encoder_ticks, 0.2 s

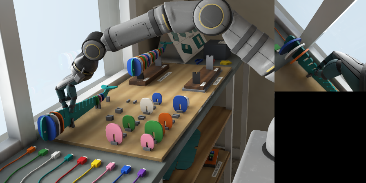R joints 1 43 13 67 -21 35 19, 668 73 72, 0 0 -100, 100 0 0, 0, tips 13 32 104, 14 45 106, 6 37 53. Torso joints 517. Base. Camera 52 847 457, 42 -84 -34, -90 -43 -6
2059,2537,2191,2814,1814,2442,2259,0,13,32,104,14,45,106,6,37,53,517,0,0,2048

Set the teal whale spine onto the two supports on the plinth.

2064,2520,2201,2793,1823,2480,2245,0,14,43,101,16,33,101,6,38,53,517,0,0,2048
